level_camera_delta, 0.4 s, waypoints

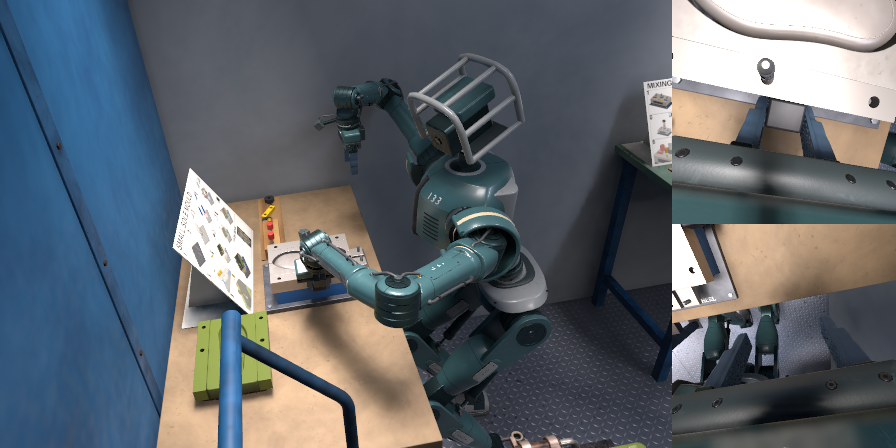R -18 771 1478, 0 100 0, -19 0 98, 78. L -123 943 1130, -6 91 40, 99 0 15, 35. Base. Camera 1818, -5 55 83, 100 8 0

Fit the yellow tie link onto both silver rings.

R501500500 L500500500500500500516 B500500500
